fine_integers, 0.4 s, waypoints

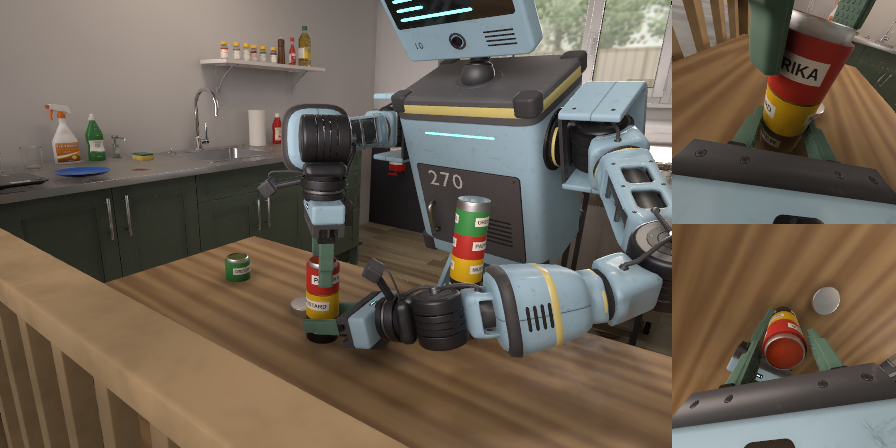R 577 37 968, 0 -2 -100, -53 -85 2, 63. L 576 37 882, 23 -93 -29, -97 -25 1, 53. Base. Camera 1002 526 1236, -65 -70 -28, -74 68 2
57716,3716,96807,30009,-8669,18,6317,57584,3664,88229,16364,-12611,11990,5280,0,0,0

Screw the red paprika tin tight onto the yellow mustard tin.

57794,3754,96830,30738,5585,-99,6317,57483,3687,87564,16414,-12680,11870,4105,2,1,0
